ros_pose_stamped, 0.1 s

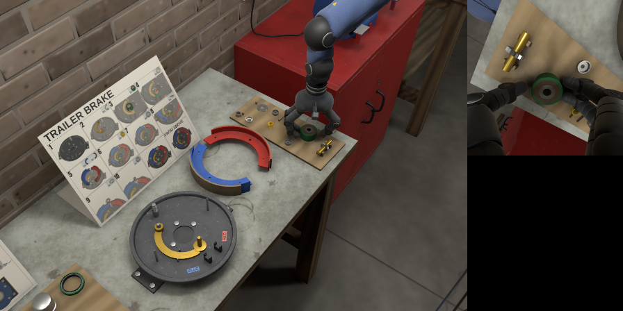R 629 -466 23, 0 0 -100, 99 16 0, 60, tips 0 -42 167, 15 40 169, -15 41 169. Base. Camera 519 645 1140, 21 -63 -74, -95 -30 -1
pose: {position: {x: 0.6294, y: -0.4662, z: 0.0233}, orientation: {x: -0.649, y: -0.761, z: -0.002, w: 0.001}}
gripper: {position: 0.0597}
thumb: {thumb_x: 0.0000, thumb_y: -0.0419, thumb_z: 0.1674}
index: {index_x: 0.0152, index_y: 0.0401, index_z: 0.1691}
middle: {middle_x: -0.0152, middle_y: 0.0405, middle_z: 0.1688}
base: {forward: 0.0000, left: 0.0000, turn_left: 0.000}

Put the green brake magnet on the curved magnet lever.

pose: {position: {x: 0.6296, y: -0.4664, z: 0.0236}, orientation: {x: -0.649, y: -0.761, z: -0.002, w: 0.001}}
gripper: {position: 0.0575}
thumb: {thumb_x: 0.0000, thumb_y: -0.0395, thumb_z: 0.1649}
index: {index_x: 0.0152, index_y: 0.0362, index_z: 0.1647}
middle: {middle_x: -0.0152, middle_y: 0.0362, middle_z: 0.1643}
